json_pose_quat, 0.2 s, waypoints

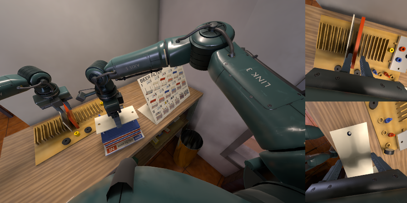R 426 77 153, 1 0 -100, 96 27 1, 87. L 555 339 130, 22 14 -96, 51 -86 -1, 25. Base. Camera 111 -18 503, 73 -16 -67, -21 -98 0
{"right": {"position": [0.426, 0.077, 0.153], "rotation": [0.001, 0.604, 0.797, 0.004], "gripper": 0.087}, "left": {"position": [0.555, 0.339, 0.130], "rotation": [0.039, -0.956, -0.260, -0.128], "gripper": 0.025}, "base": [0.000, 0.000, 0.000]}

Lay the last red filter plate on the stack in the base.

{"right": {"position": [0.426, 0.078, 0.151], "gripper": 0.079}, "left": {"position": [0.554, 0.340, 0.120]}}
